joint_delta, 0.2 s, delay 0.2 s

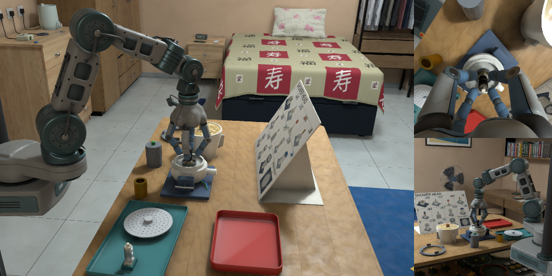R joints 21 -47 16 107 0 57 34, 546 97 117, 0 0 -100, 99 -15 0, 38, tips 0 -29 158, 29 0 158, 0 28 158, -29 0 158. Torso joints 591. Base. Camera 553 -1037 675, 4 91 -41, 100 -4 1

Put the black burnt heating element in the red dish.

R501499504505499489499501t500499500i501500500m500500500r499500500 B500500500
